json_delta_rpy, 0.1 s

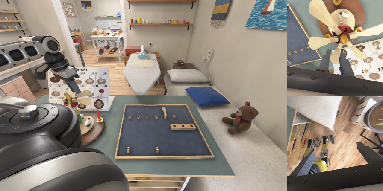R 300 -320 455, 0 0 -100, 0 -100 0, 110. L 145 632 257, 16 4 -99, -32 95 -1, 24. Base. Head 50 34. Camera 96 67 538, 53 63 -56, 77 -64 0

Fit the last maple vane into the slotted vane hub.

{"left": {"position": {"x": 19.2, "y": -11.3, "z": -4.2}, "rotation": {"roll": 0.0, "pitch": 0.5, "yaw": 1.8}, "grip": 0.28}}
